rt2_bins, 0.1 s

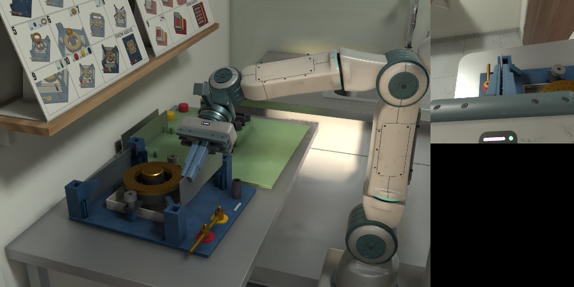R 410 256 135, 7 85 -52, 100 -8 0, 2. Base. Camera 58 1060 623, 31 -84 -43, -94 -34 -1

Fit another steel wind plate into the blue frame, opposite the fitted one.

0 128 128 123 128 128 128 255 128 128 128
